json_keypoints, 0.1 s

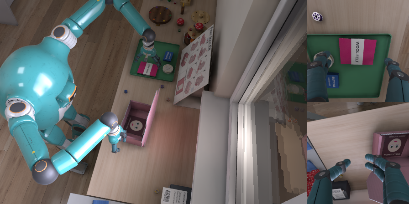R 487 -188 977, 13 0 -99, 3 100 1, 34, tips 0 -26 145, 12 25 147, -12 25 146. L 474 386 891, -1 0 -100, -100 1 1, 126, tips 0 74 145, 12 -73 147, -12 -73 146. Base. Camera 725 -656 2234, -10 50 -86, 97 24 3
{"right": {"points": [471.6, -188.2, 1096.0, 486.4, -215.1, 976.8, 488.2, -160.6, 977.2], "thumb": [0.0, -26.3, 145.4], "index": [11.5, 25.3, 146.7], "middle": [-11.5, 25.1, 146.4]}, "left": {"points": [474.9, 385.5, 1011.1, 401.0, 386.3, 891.6, 547.1, 385.3, 890.5], "thumb": [0.0, 74.0, 145.2], "index": [11.5, -73.5, 146.9], "middle": [-11.5, -73.5, 146.4]}, "base": [0.0, 0.0, 0.000]}

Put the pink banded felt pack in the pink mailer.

{"right": {"points": [471.3, -187.8, 1096.2, 486.2, -214.6, 977.0, 488.0, -160.2, 977.4], "thumb": [0.0, -26.2, 145.5], "index": [11.5, 25.9, 146.2], "middle": [-11.5, 25.5, 146.5]}, "left": {"points": [474.9, 386.9, 991.1, 401.0, 387.0, 871.6, 547.0, 387.3, 870.5], "thumb": [0.0, 74.6, 145.4], "index": [11.5, -73.3, 146.9], "middle": [-11.5, -73.1, 146.9]}}
